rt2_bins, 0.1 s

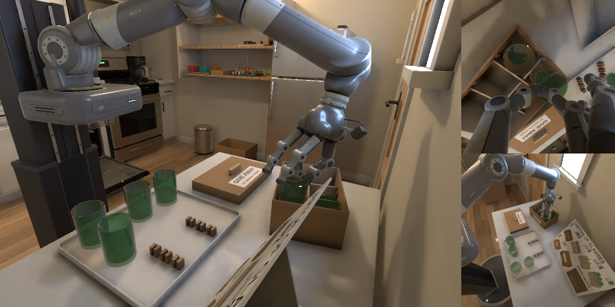R 726 22 147, -21 -21 -96, -70 -65 29, 0, tips 0 -12 175, 30 95 176, 0 8 177, -30 95 176. Base. Camera 729 -565 421, -30 88 -36, 94 33 1

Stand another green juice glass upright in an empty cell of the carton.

0 128 128 120 128 128 128 255 128 128 128 128 128 128 128 128 128 128 128 128 128 128 128
